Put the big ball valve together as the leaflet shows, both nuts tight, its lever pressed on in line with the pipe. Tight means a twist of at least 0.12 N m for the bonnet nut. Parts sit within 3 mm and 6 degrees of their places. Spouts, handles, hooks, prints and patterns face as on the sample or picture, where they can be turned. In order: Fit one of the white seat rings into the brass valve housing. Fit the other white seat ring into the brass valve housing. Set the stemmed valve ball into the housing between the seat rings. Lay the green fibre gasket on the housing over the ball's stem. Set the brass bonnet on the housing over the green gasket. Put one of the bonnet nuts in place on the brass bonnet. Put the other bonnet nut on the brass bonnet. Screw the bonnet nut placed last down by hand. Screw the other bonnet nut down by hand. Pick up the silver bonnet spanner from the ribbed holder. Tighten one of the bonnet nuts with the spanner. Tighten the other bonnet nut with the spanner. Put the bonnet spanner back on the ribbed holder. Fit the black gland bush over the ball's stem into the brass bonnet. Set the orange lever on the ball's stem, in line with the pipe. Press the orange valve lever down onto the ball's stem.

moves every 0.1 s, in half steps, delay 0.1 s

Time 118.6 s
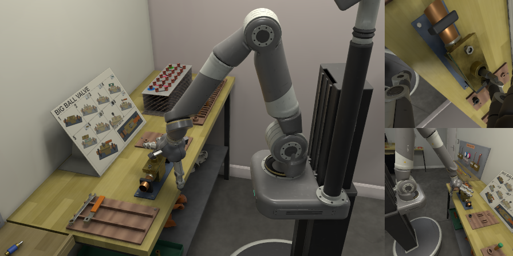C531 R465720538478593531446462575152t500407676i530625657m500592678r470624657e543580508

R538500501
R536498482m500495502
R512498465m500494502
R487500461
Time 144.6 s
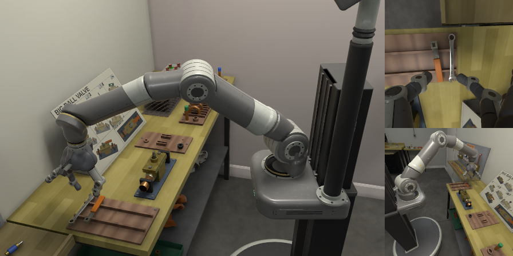C531 R393709496493600503409492540048t500454676i530625657m500526678r470624657e495611492

R484530493t500512500m500495500
R498514501499500503500t500512500
Rt500513500
R500502500t500513500
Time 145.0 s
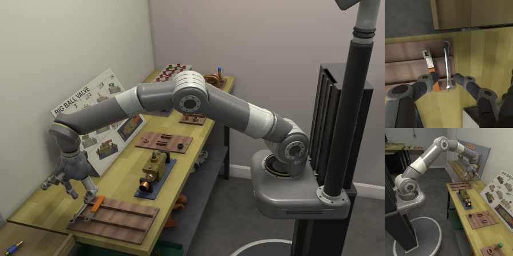C531 R390715494493600504410492543028t500468676i530625657m500519678r470624657e490619491

Rt500502499i500499501m500496498r500499501
Rt500503500i500501500m500500499r500501500
R500506500t500502499i500500501m500498499r500500501
R498516501t500506498i500497503m500494498r500496503
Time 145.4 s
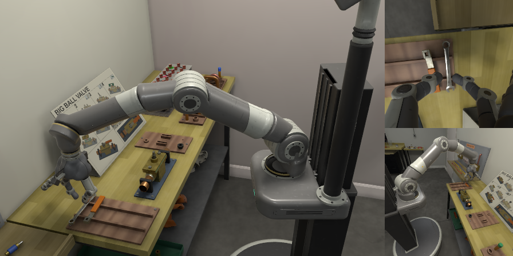C531 R390715494493600503410492542019t500475676i530625657m500517677r470625656e490618491

R498532504t500509497i500493506m500489496r500493506
R496544505500502500500t500499500i500501499m500502501r500501499
R498542504t500501501i500501499m500501501r500505496
R498536501t500498502i500504496m500508503r500509492
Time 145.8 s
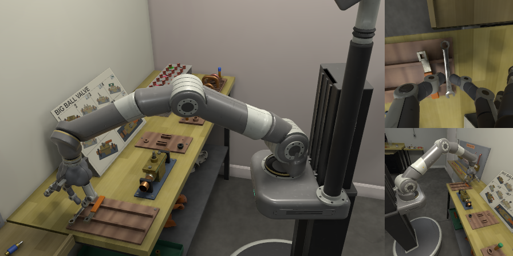C531 R389723495493600504410492543010t500480674i530622660m500513676r470619662e488621491

R498528501i500502498r500505496
R498520501
R500510500
Rr500501499
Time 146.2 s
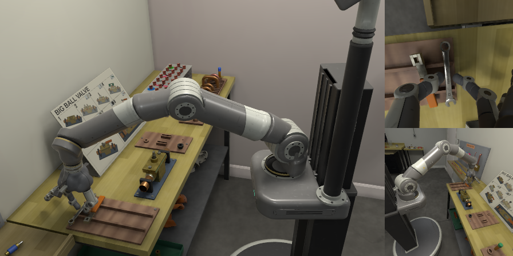C531 R389728495493600504410492543016t500479676i530624657m500518678r470624658e486624491

R501500502
hold
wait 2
Rt500505500m500495500
hold
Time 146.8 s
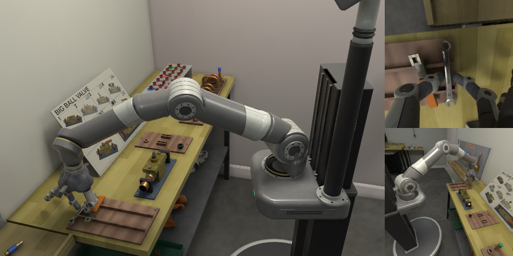C531 R389728495493600503410492543016t500479676i530624657m500518678r470623659e486624491

Rt500502500m500499500
Rt500505498i500498502m500493497r500500499
Rt500510496i500493506m500483493r500497503
Rt500514494m500477490r500493505
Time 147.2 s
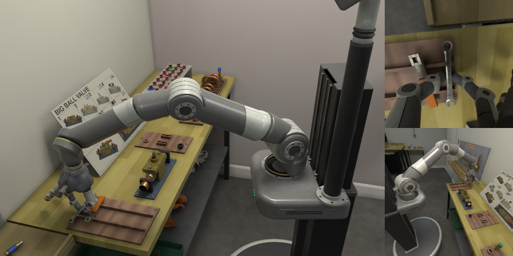C531 R389728495493600504410492543010t500482676i530624657m500515678r470622659e486624491

R500494500t500514494i500492506m500479490r500492506
R500482500t500515494i500492506m500480491r500492506
R502462499t500514494i500492506m500481491r500492505
R507436500500498500500i500492505m500481492r500492505
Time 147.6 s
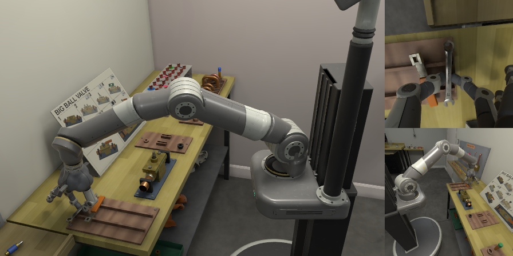C531 R389727495493600503410492543007t500483675i530615665m500513677r470613666e486623491

R526426506500494500500t500513495i500492505r500492505
R561442514500486500500i500492505m500482492r500492505
R587462519502480499500t500512495i500492505r500493504
R600474521502478499500i500493504m500482492r500496502
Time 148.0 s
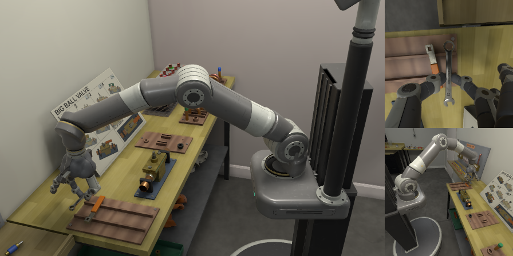C531 R396713496492600503408492538007t500483675i530605671m500513677r470603673e495612492

R602480522502478499500i500496502m500483493
R601482523501478497500t500511496r500498501
R601482523501476497500i500498500
R601482523503476498500
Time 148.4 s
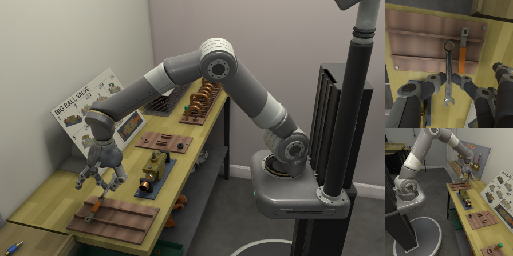C531 R418708501491600502403491522007t500483675i530598675m500513677r470599675e512595496

R602482522503478498500i500497501m500484493r500499500
R600484521501478497500t500510496m500485493
R595496521501480497500m500485494r500499500
R584514521501482497500r500497501
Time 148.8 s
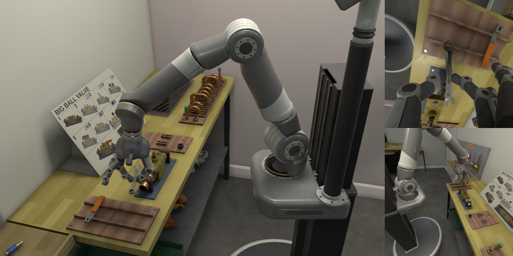C531 R441704505491600502401491504007t500483675i530595676m500514677r470597675e531584501

R562528515501486497500
R529532506
R505524501
R500512500
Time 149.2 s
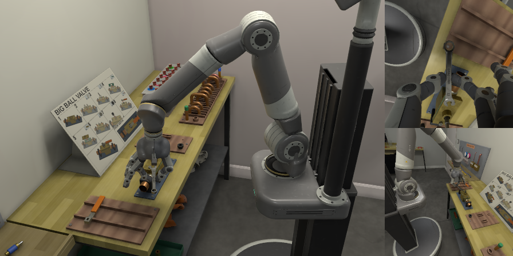C531 R454709508491600502401491494007t500483675i530595676m500514678r470595676e539581504

R500502500
hold
hold
R499504505497490499500
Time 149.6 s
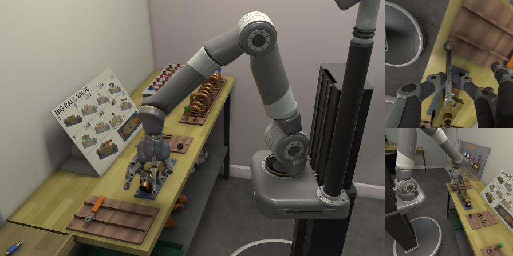C531 R454711508492600502401492494007t500483675i530595676m500514678r470594676e538582504

R498506508496484500500
R496506509497490499500
R496506509
R494504510
